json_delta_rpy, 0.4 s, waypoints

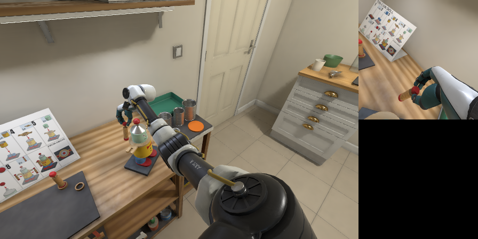R 651 -379 974, 5 18 -98, 98 20 8, 18, tips 15 31 124, 24 65 125, 7 63 126, -10 42 56, -22 42 51. Base. Head -51 39. Camera 53 -72 1510, 48 -60 -64, -78 -63 1

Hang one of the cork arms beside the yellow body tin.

{"arm": {"position": {"x": -46.4, "y": -95.3, "z": -2.8}, "rotation": {"roll": -7.2, "pitch": -3.6, "yaw": 1.6}, "grip": 0.04, "thumb": {"thumb_x": 0.4, "thumb_y": 8.1, "thumb_z": -2.2}, "index": {"index_x": 0.0, "index_y": -3.4, "index_z": -0.6}, "middle": {"middle_x": -0.2, "middle_y": -4.8, "middle_z": -1.6}, "ring": {"ring_x": -0.1, "ring_y": -0.6, "ring_z": 0.4}, "little": {"little_x": 0.3, "little_y": 0.0, "little_z": 0.0}}}
